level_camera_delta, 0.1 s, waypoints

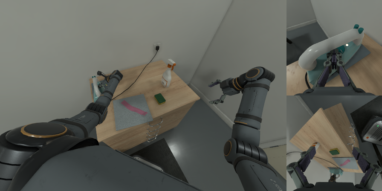R 424 475 382, -27 91 32, -21 27 -94, 106. L -375 588 559, -81 57 8, 9 0 100, 0. Camera 693, 0 79 62, 100 0 0

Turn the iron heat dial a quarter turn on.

R500500501500500500500 L533477497499499500501
